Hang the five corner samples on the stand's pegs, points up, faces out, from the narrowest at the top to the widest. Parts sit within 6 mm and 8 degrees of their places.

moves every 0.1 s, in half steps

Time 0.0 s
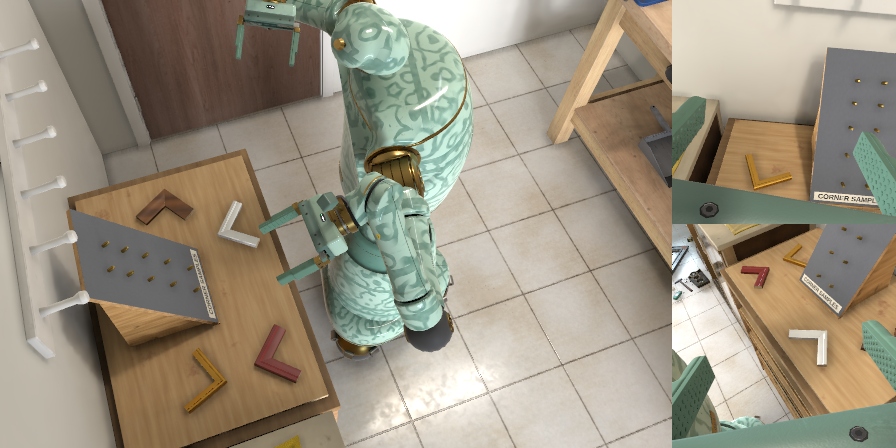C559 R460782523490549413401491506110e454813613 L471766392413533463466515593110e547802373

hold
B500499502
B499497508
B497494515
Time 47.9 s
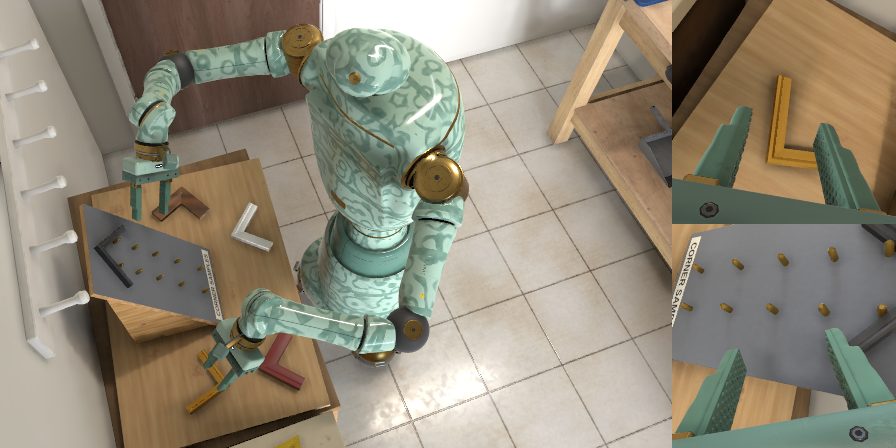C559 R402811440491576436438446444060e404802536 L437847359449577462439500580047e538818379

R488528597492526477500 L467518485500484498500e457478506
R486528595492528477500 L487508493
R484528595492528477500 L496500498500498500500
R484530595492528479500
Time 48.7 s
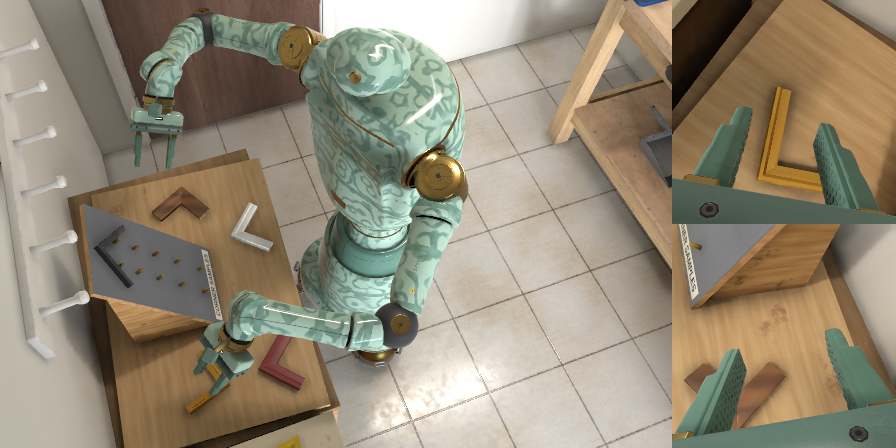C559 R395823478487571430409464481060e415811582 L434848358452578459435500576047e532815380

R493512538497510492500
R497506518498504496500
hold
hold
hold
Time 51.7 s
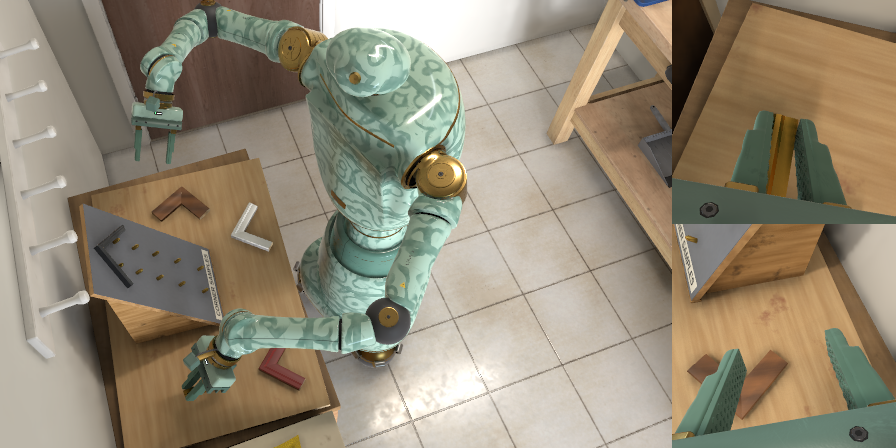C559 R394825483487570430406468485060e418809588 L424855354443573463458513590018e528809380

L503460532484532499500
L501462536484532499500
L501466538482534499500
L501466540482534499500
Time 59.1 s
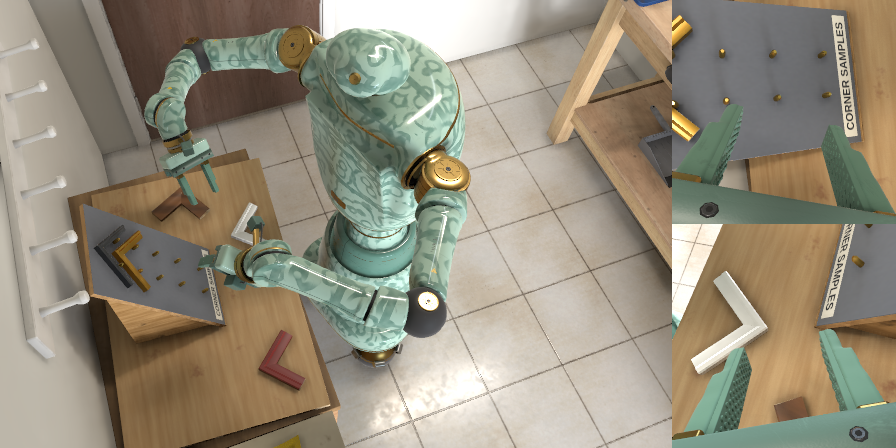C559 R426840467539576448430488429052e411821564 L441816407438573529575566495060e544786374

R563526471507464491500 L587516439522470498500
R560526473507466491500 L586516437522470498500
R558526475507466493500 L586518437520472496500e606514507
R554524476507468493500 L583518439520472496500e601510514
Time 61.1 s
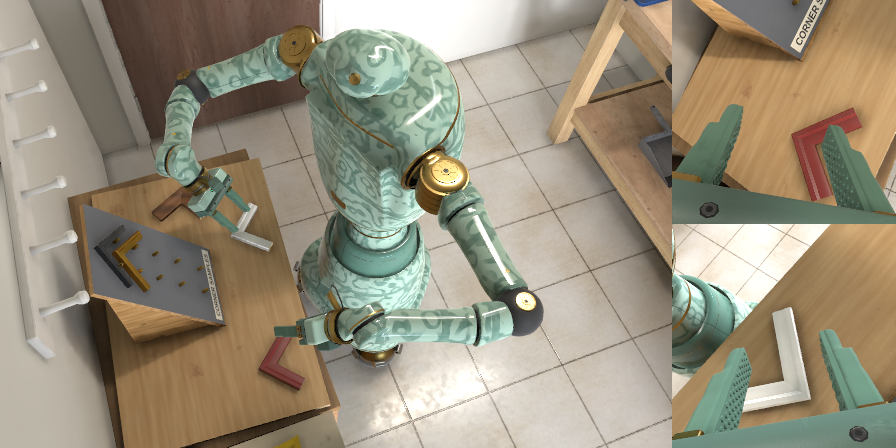C559 R446849458562574475463500407052e410825542 L478824380429567522568557547060e589793379

R521522494 L500498500
R535538489
R547554484
R547558484
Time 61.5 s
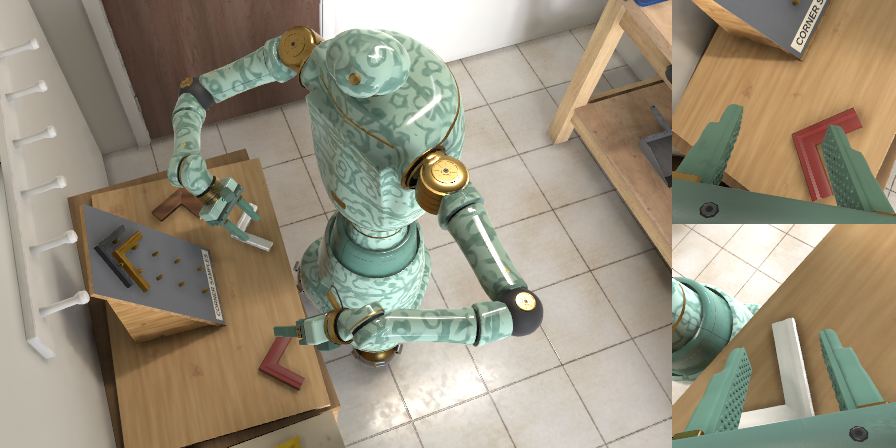C559 R453857456562574475463500407052e412830540 L478824380429567522568557547060e588793379

R541554485
R531546491500500500500e523530490
R523538494
R514526497
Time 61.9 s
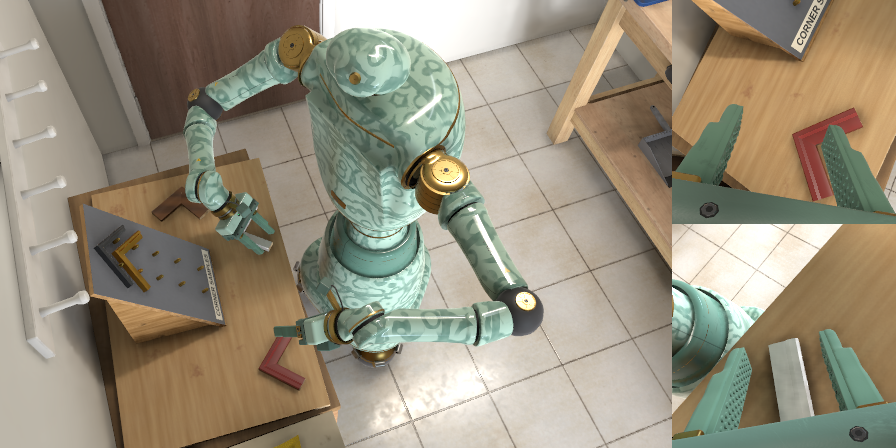C559 R461867453563574476463500407052e417837538 L478824380429567522568557547060e588792379

R506516499
hold
R500502500
R500500502500500500460
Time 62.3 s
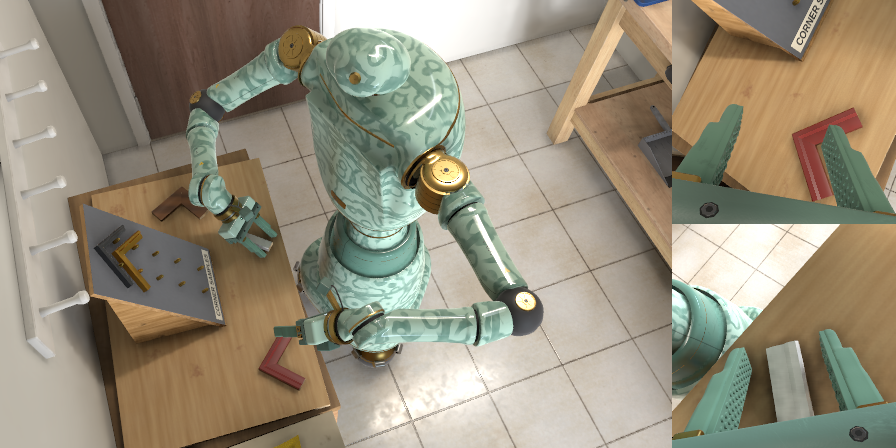C559 R461870453562574476463500407052e417838538 L478824380429567522568557547060e588792379

R500498502500500500460
R500498500500500500460
R500500500500500500477
hold
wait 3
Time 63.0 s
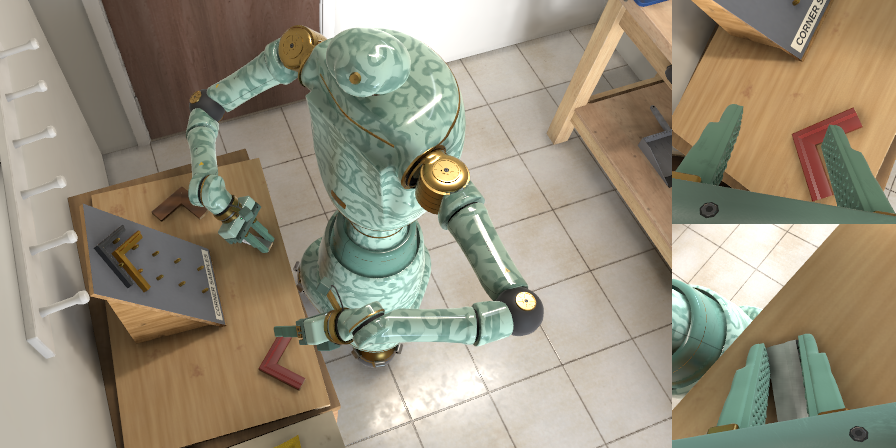C559 R461870453562574476463500407023e417838538 L478824380429567522568557547060e588792379

R502486500
R500468498500500502500
R487450485495500514500
R472436470492502523500
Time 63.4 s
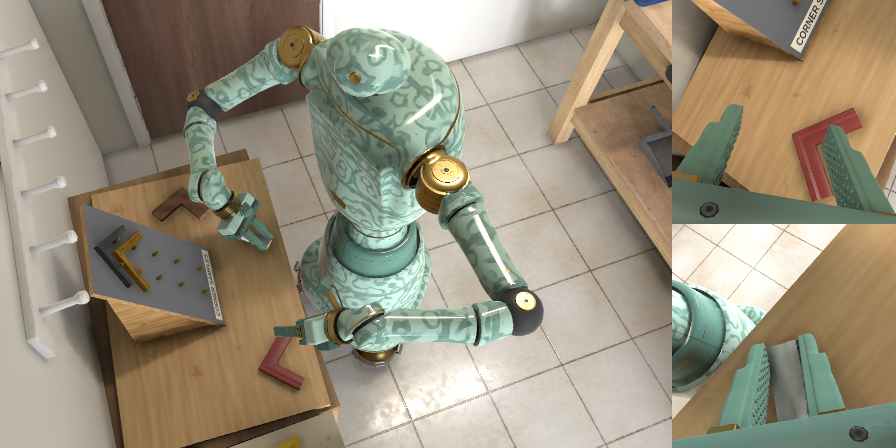C559 R460864452559576474463497407023e415835536 L478824380429567522568557547060e588792379

R461434457490502529500
R454438448487502531500
R449440442487504533500
R447444439487504533500
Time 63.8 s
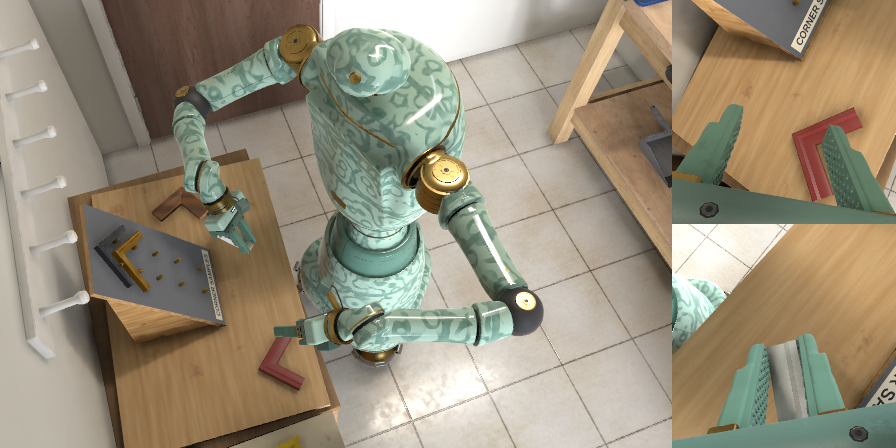C559 R450850440540585466464481409023e411822526 L478824380429567522568557547060e588792379

R443446437487504533500e496450455
R443448437487504533500
R443448437487504535500
R443448435487504535500
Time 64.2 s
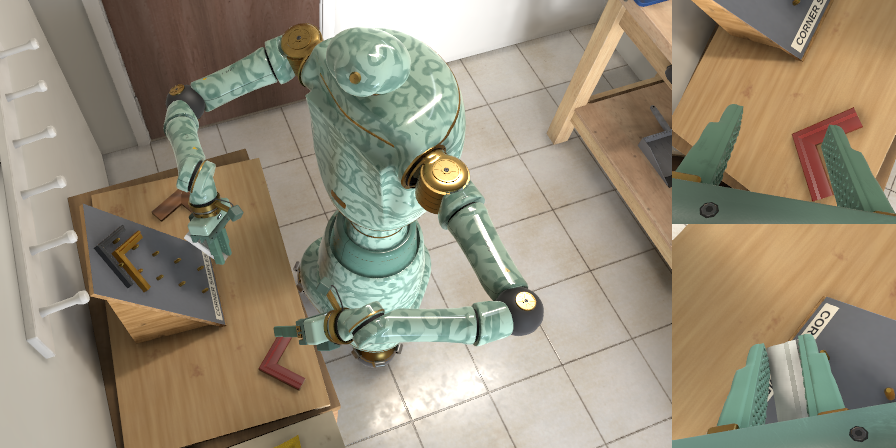C559 R437838426516589457469463412023e410810516 L478824380429567522568557547060e588792379

R443450435485504533500
R441452435485504533500
R443454437487504533500
R449456444490504529500e515468465
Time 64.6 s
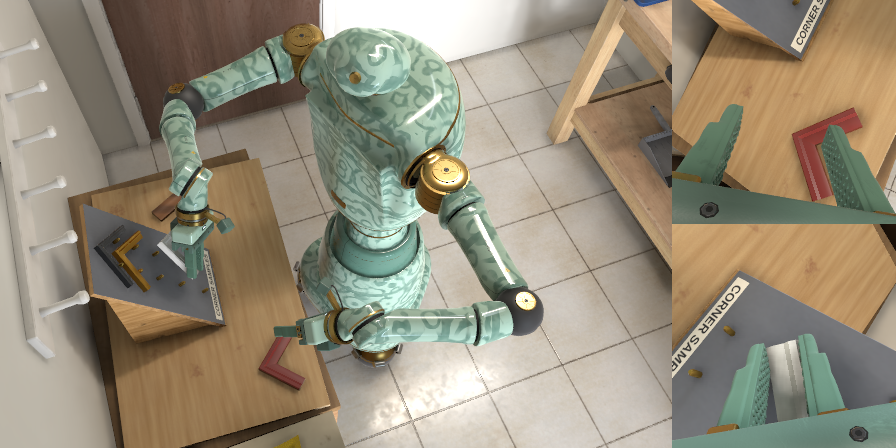C559 R426829413496586449477450417023e413800508 L478824380429567522568557547060e588792379

R463468459492502521500e514484471
R478480474493500515500e507492487
R489490489e502496494
hold
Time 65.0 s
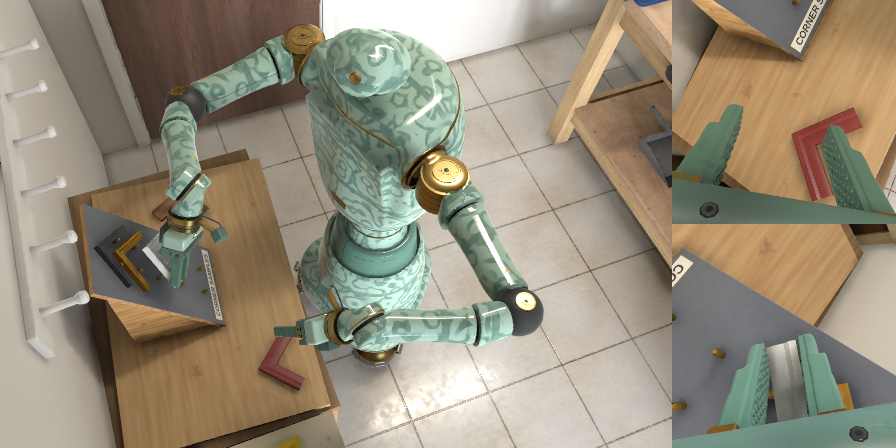C559 R419823405483581444484442420023e415797504 L478824380429567522568557547060e588792379

hold
hold
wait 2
R492508499500502500500
R482516497
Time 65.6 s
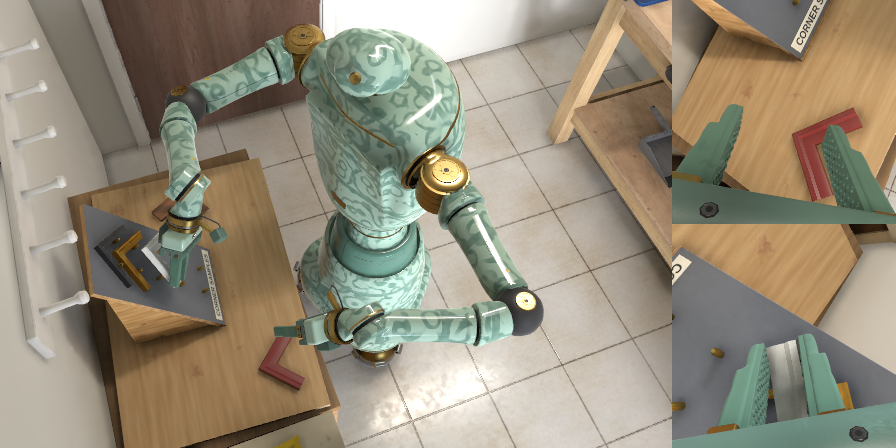C559 R418824404483581444483442420023e415797504 L478824380429567522568557547060e588792379

R474520494502502500500
R470520494
R476518494
R486514497
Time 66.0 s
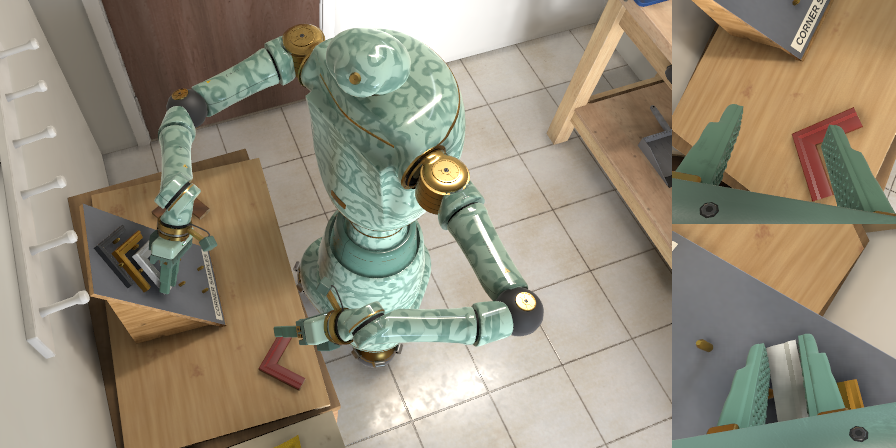C559 R412828403482582445483443420023e415799503 L478824380429567522568557547060e588792379

R494512500
R498508500
hold
R500500502500500500510
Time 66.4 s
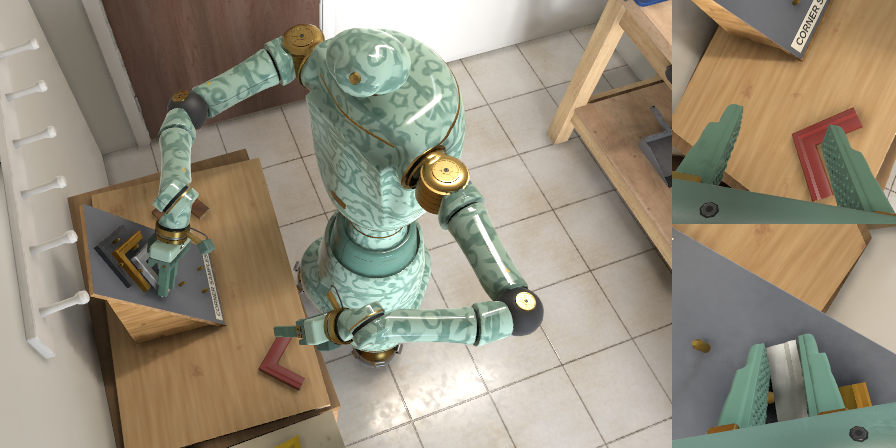C559 R411830402482582445483443420023e415800503 L478824380429567522568557547060e588792379

R500500502500500500509
hold
hold
hold
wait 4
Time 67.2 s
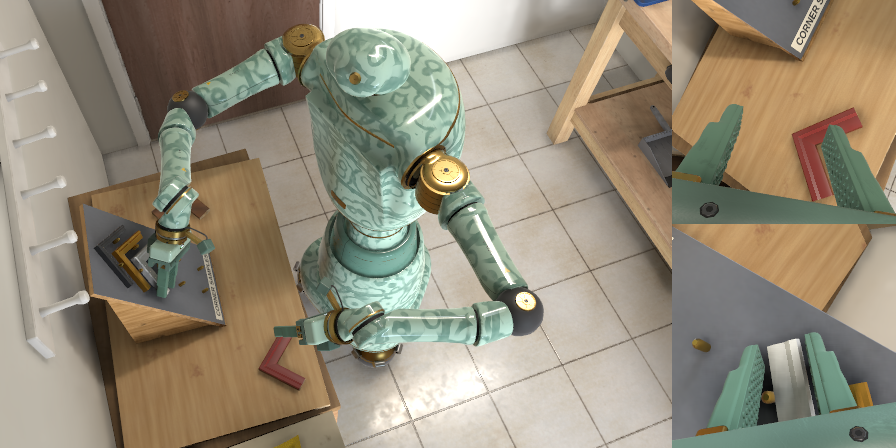C559 R411830402482582445483443420032e415801503 L478824380429567522568557547060e588792379

R512490505 L500504498504496496500
R523480512498502500500 L500512496508492495500
R529474533497508494500 L499522492515488491500
R529470557493516487528 L497530488519484488500
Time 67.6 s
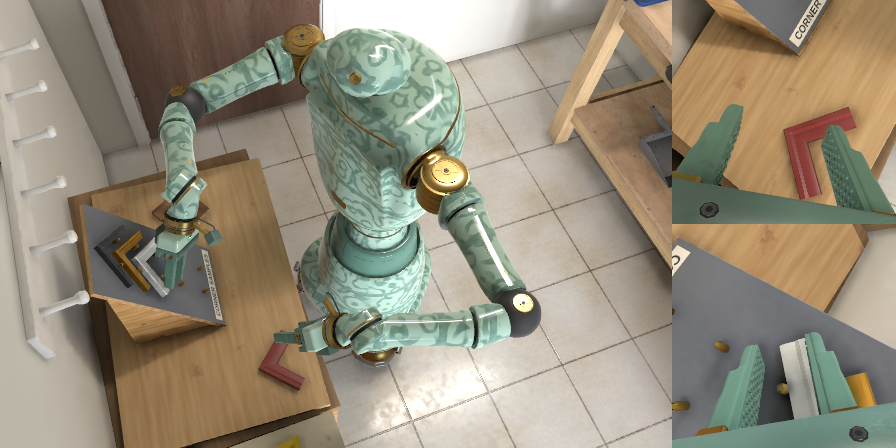C559 R416826408482581444477442422032e414799506 L477828378431568523567548557060e587793378

R512476577492522481500 L495536486523480486500
R493486590490524479500e469526580 L495538484523478486500
R482494595490526477500 L495536484523478484500
R478498595490526477500 L495536484525478484500
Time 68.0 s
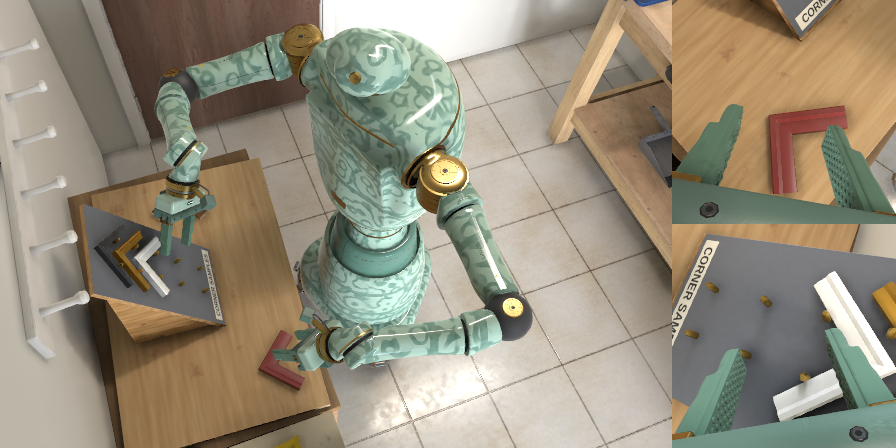C559 R415823427484579441454441433060e407803523 L476836374435572525560529574060e583794377

R474500592490526477500 L497538484525478484500
R472500592490526477500 L497538484523478486500
R470502592490526477500 L495536484523478486500
R468504594488526477500 L495532486521480486500
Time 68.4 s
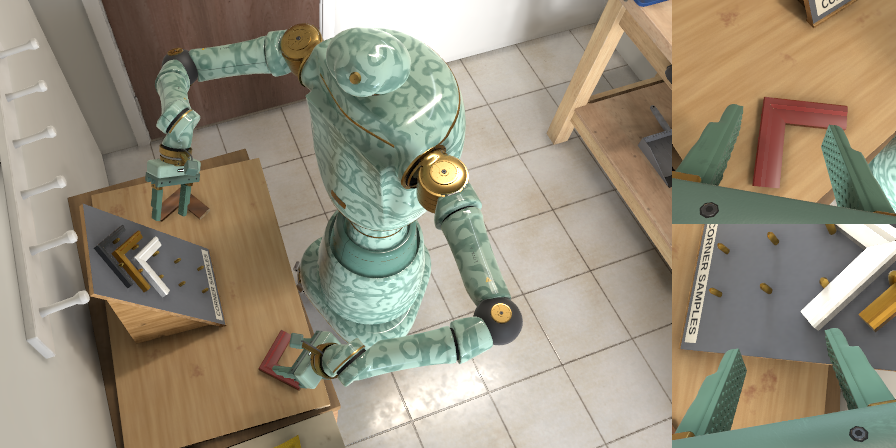C559 R408823447485577437433446450060e405809544 L475845371439574528549507587060e579796375

R468504592488528477500 L499524490515484489500
R468502592490526477500 L500514494508490495500
R466502592490526479500 L500506498504496498500
R466504590490526479500
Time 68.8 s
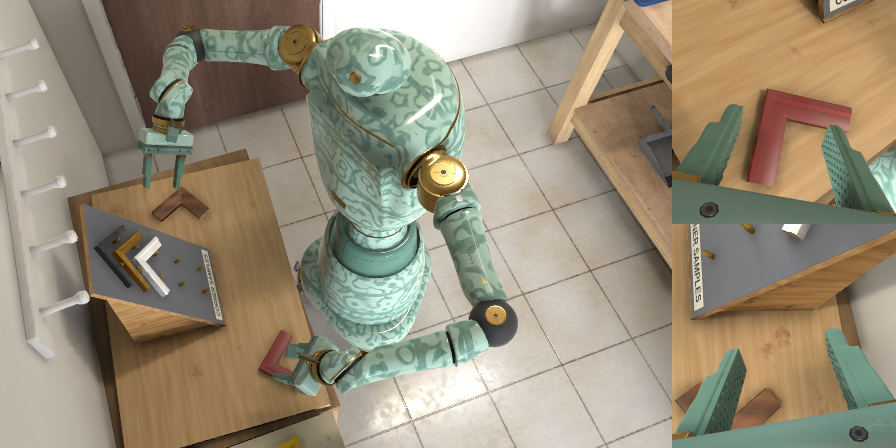C559 R401824467485574434416455470060e409812567 L475848369440574529543499590060e577797375

R467504586490524479500e537496591
R469504578492522481500
R479504558493518485500
R487502535495510492500
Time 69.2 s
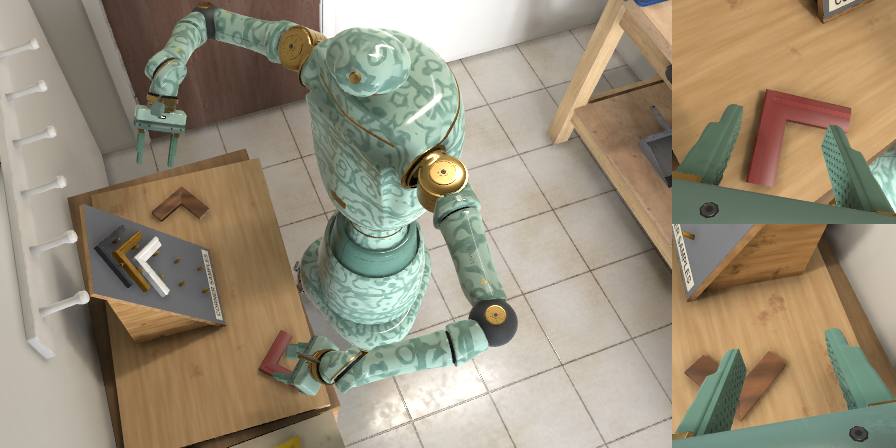C559 R395825482484571432407465486060e416809585 L475848370440574529543500590060e577797375

R493500515498504496500
hold
hold
hold
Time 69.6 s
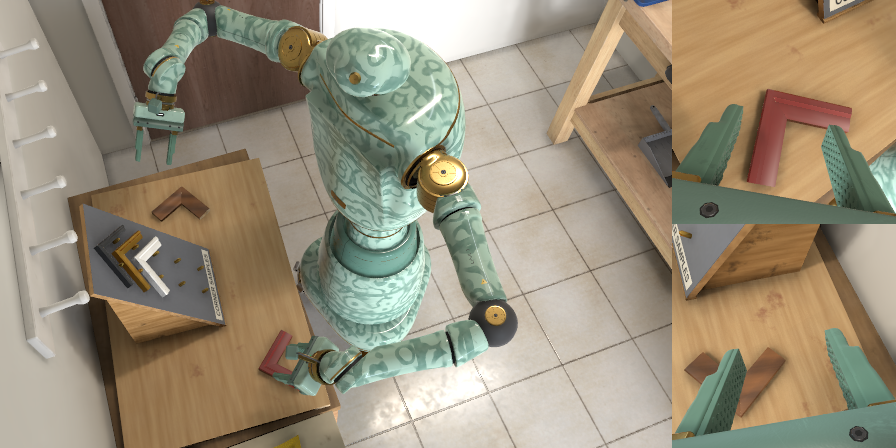C559 R394825483484571432407466487060e418808587 L475848369440574529543500590060e577797375

L498516500
L494536501
L488560503
L486574505
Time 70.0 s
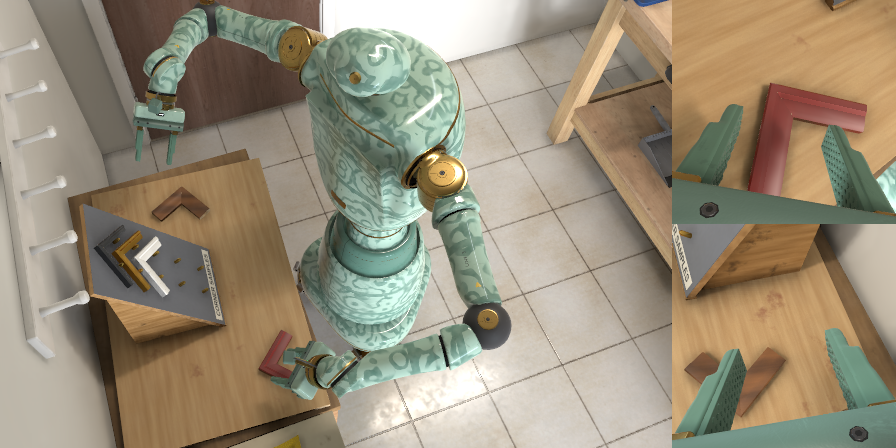C559 R394825483484571432407466487060e417808587 L473858370440574529543499590060e575800374

L490568503
L494554501498500500500
L496536502
L498522500
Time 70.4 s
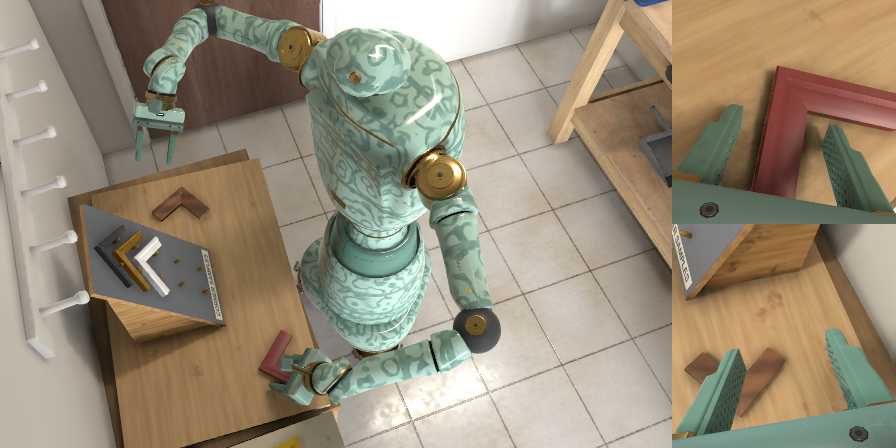C559 R394825483484571432407466487060e417808587 L472869370440575529544500590060e571805374

L500510500
hold
hold
L500498502500500500460
L500498502500500500460
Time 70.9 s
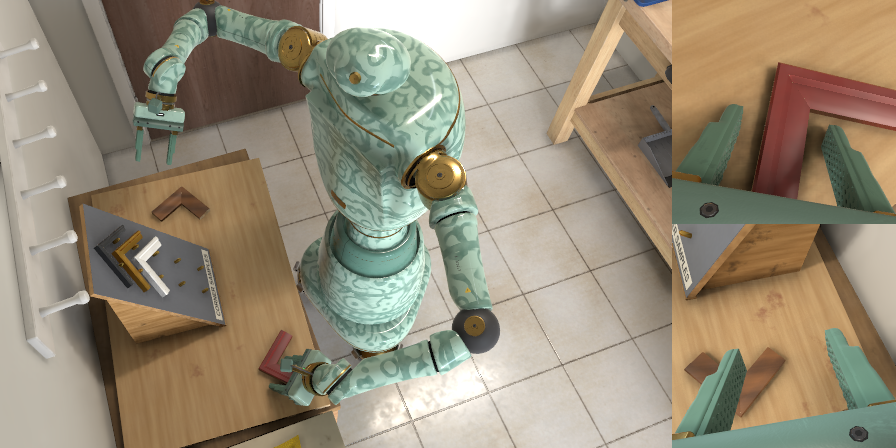C559 R394825483484571432407466487060e417808587 L472870370440575529544500590058e570806374

L502498500500500500460
L502498500500500500471
hold
hold
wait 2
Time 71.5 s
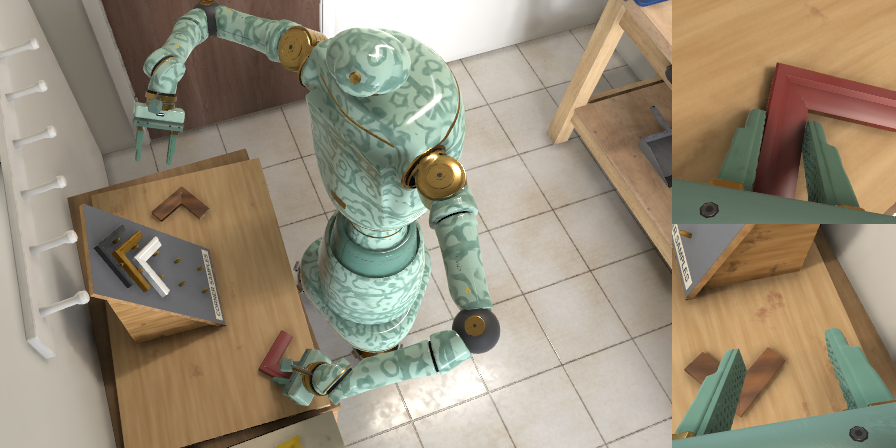C559 R394825483484571432407466487060e417808587 L472870370440575529544500590029e571806374

L500486500
L498470504500500502500
L483450515497500512500
L466436527492500523500
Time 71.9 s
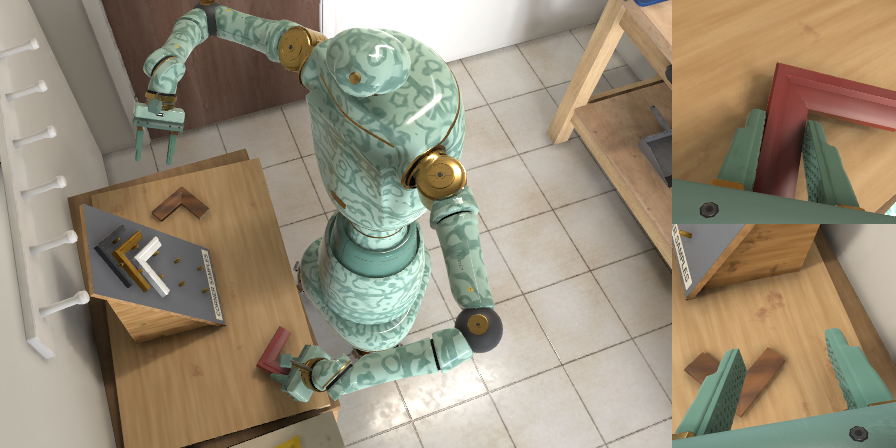C559 R394825483484571432407466487060e417808587 L471865371439574529544501590029e572804374

L448436542489502531500e506492500
L438440551489502533500e490494497
L433446557489500533500
L431452556489500533500
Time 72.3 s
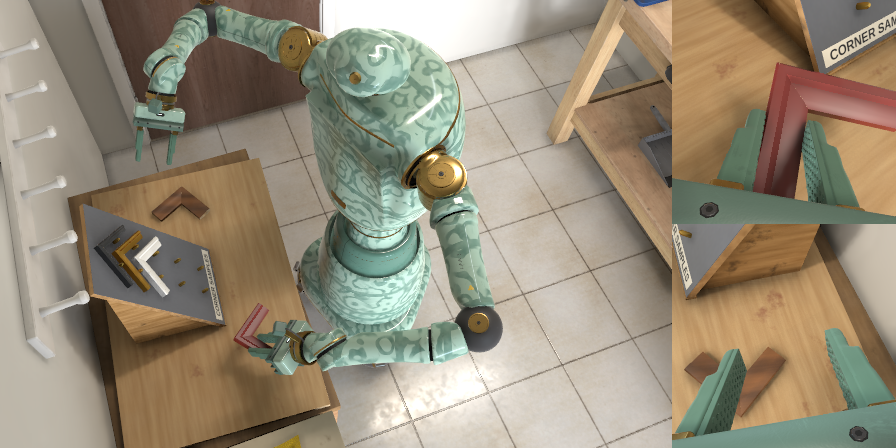C559 R394825483484571432407466487060e417809587 L457851382422558523541521589029e570803374

L429452556489500535500
L431456558489500535500
L431456560489502533500
L429458562491502533500
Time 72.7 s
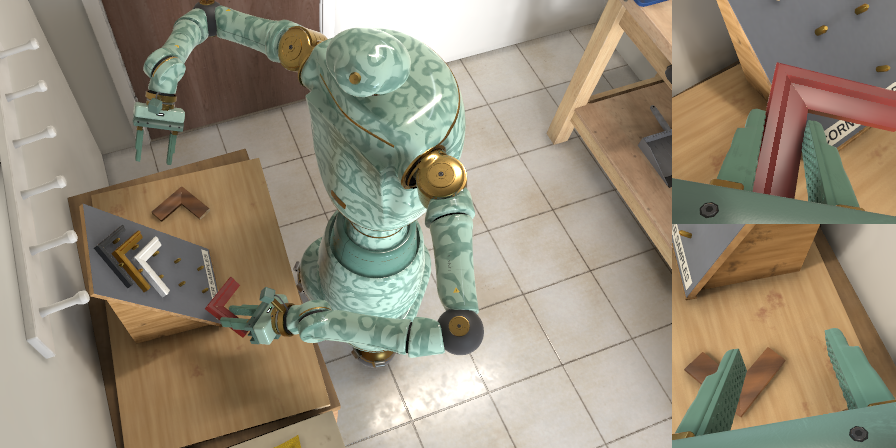C559 R394825483484571432407466487060e417808587 L441840395410538520535538585029e561806373

L429458560491500535500
L431460556489498535500
L435462555489498533500e444606550
L442466549491500531500e445600560
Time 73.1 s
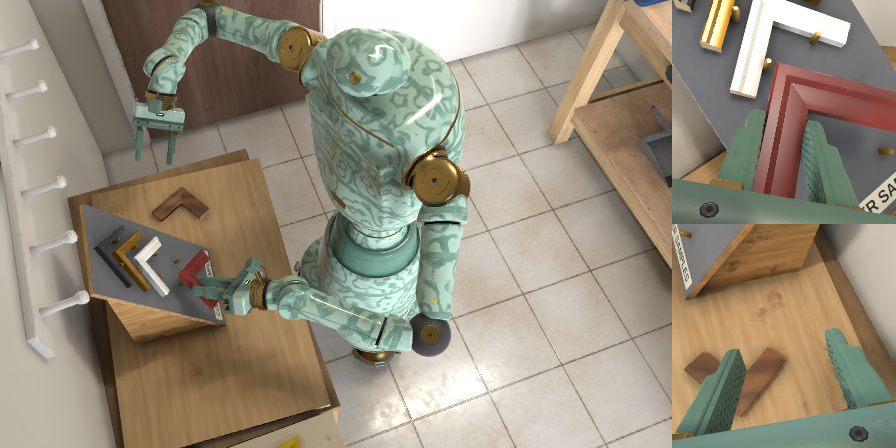C559 R394825483484571432407466487060e417808587 L425831409403515519524553582029e548827380

L457476535494500524500e457576553
L474488522497498514500e471548538
L487496509498498506500e486524519
hold
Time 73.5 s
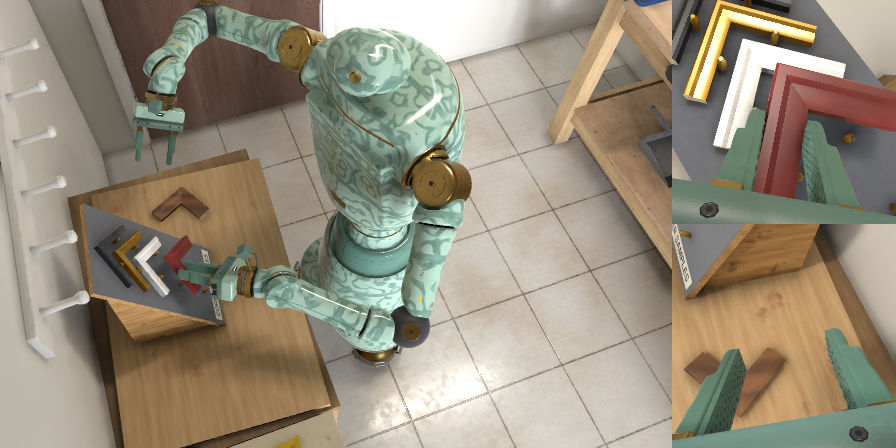C559 R394825483484571432407466487060e417808587 L418828414402504519518558580029e542838389

hold
hold
hold
L494506500
L484512499
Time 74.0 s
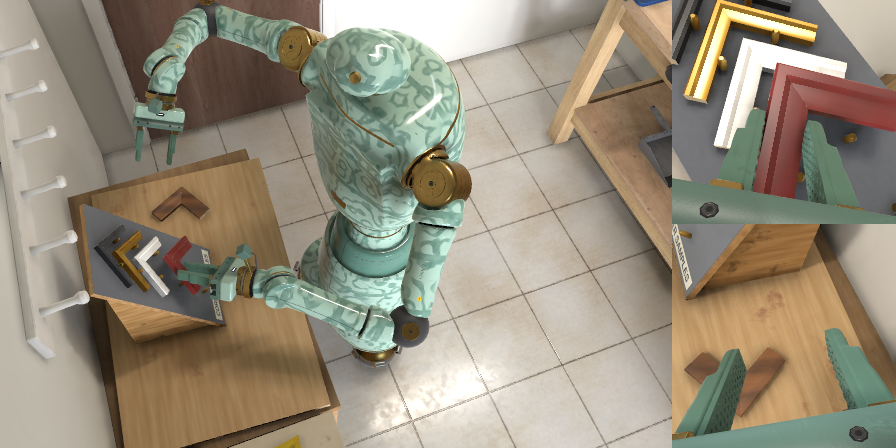C559 R394825483484571432407466487060e417808587 L417829414402504518517558580029e541838389

L476518496e481508510
L474520494502502500500e479506510
L480518494e484500505
L486512497e488496501
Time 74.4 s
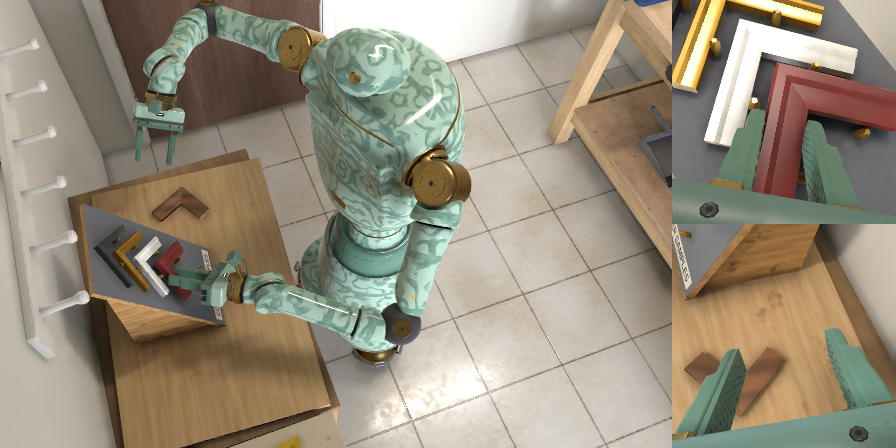C559 R394825483484571432407466487060e417808587 L413832413402504519518557580029e537839390

L492510497e494500501
L498506500e498500502
L500504500e500500502
L500500500500500500510
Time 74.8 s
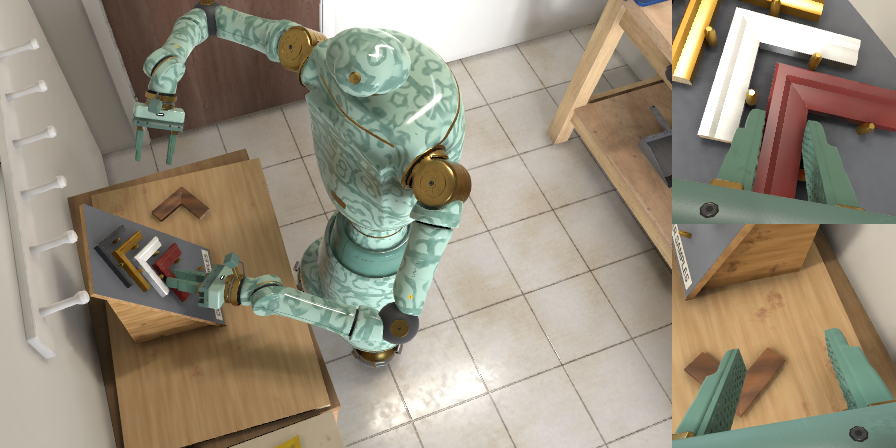C559 R394825483484571432407466487060e418808587 L411834413402504519518557580029e536839391

L502500500500500500507
hold
hold
hold
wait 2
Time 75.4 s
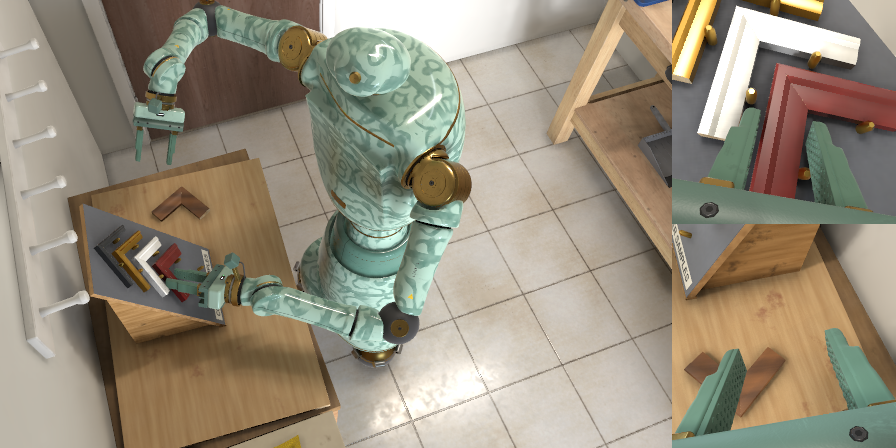C559 R394825483484571432407466487060e418808587 L411835413402504519518557580036e536839391

R502504502500506498504 L512490505
R502510502498512496500 L528480506500498498500
R502518500499518492500 L550474502507494493500
R502524500497526490500 L569470494511490485524
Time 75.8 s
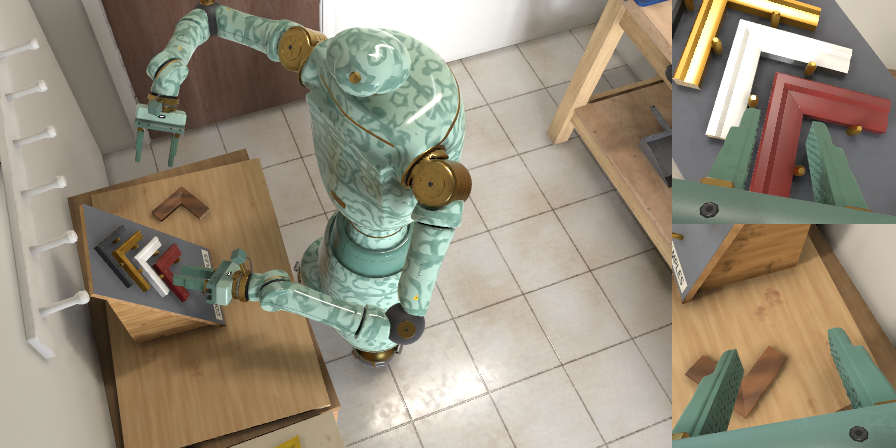C559 R394827483481572433405470495064e418809588 L417831413402506517518555582036e541841391

R504530500497530488500 L578474478516486479500e556512497
R504532502497532486500 L581480467518482475500
R504532502497534486500 L582488459520482474500
R504532502497534486500 L580490454520482474500
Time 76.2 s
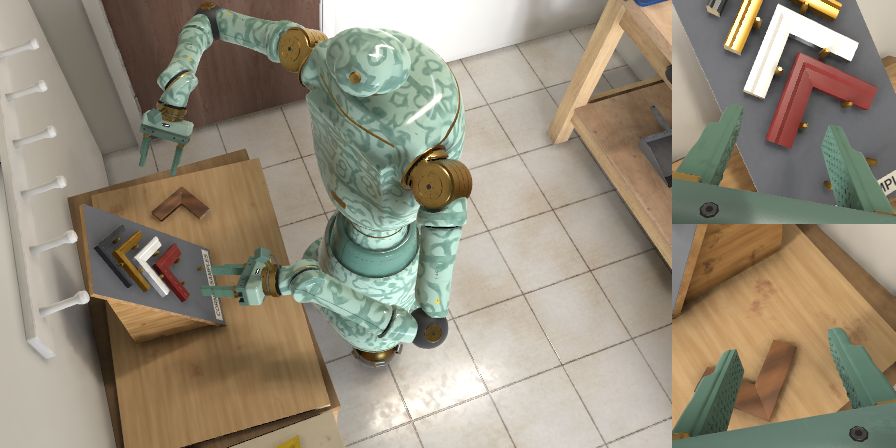C559 R395834483473572436404478516064e418812587 L433827408402519508516543589060e554841389

R504532502497534486500 L578492452520482474500
R504534502497534486500 L578494450520482474500
R504532502497532486500 L579496448520482474500
R504532502499532486500 L579498448520482472500
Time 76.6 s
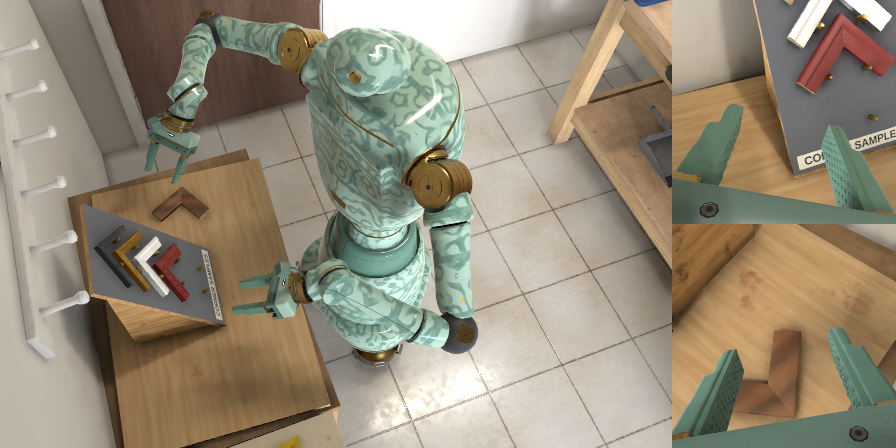C559 R396842483465575443410491543064e419817585 L452825395408540498508523597060e568831383

R504532502499532488500 L579498448520482472500
R504528502497530488500 L579496448520482474500
R504522502499522492500 L577498448520482474500
R502512502500512496500 L570498452518484475500
